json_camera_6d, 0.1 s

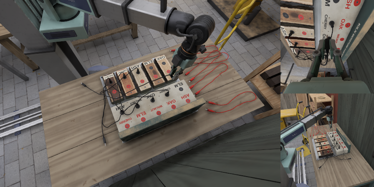R 151 -85 640, -16 49 86, 53 77 -35, 11. Base. Camera 1606, -1 -41 -91
{"arm": {"position": [0.151, -0.085, 0.640], "rotation": [0.834, -0.399, 0.381, 0.529, 0.774, -0.348], "gripper": 0.011}, "base": [0.000, 0.000, 0.000]}

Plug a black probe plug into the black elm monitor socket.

{"arm": {"position": [0.212, -0.074, 0.676], "rotation": [0.786, -0.302, 0.540, 0.536, 0.769, -0.350], "gripper": 0.000}, "base": [0.000, 0.000, 0.000]}
